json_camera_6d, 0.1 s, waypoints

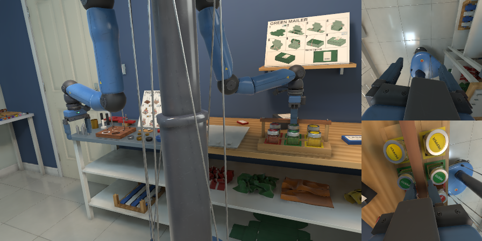R 544 -2 1198, 7 96 26, -42 27 -87, 32. L -496 63 1219, 7 96 26, 63 -25 74, 94. Base. Camera 1284, -7 -96 -26
{"right": {"position": [0.544, -0.002, 1.198], "rotation": [0.906, 0.046, -0.422, -0.418, 0.270, -0.867], "gripper": 0.032}, "left": {"position": [-0.496, 0.063, 1.219], "rotation": [-0.776, -0.107, 0.621, 0.626, -0.246, 0.740], "gripper": 0.094}, "base": [0.000, 0.000, 0.000]}

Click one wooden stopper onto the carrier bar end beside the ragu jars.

{"right": {"position": [0.541, -0.017, 1.195], "rotation": [0.904, 0.050, -0.425, -0.422, 0.268, -0.866], "gripper": 0.032}, "left": {"position": [-0.496, 0.063, 1.218], "rotation": [-0.776, -0.107, 0.621, 0.626, -0.246, 0.740], "gripper": 0.094}, "base": [0.000, 0.000, -0.001]}
